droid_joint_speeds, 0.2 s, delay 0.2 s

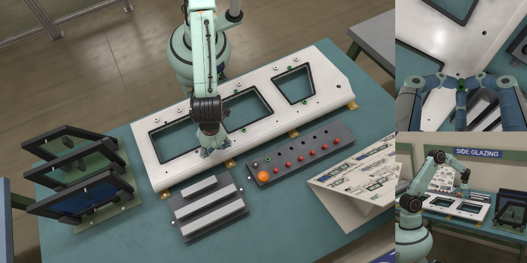R joints 23 28 89 5 54 -24, 482 -209 85, 0 1 -100, 100 -3 0, 13, tips 0 -15 132, 12 7 132, -12 7 132. Torso joints 232. Base. Camera 809 -329 866, -46 11 -88, 43 90 -11

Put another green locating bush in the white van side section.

[0.14, 0.05, 0.02, 0.03, -0.06, -0.16, 1.00, 0.000, 0.000, 0.000, 0.000, 0.000, 0.000, 0.000, 0.000, 0.000, 0.000, 0.000, 0.000, 0.00]
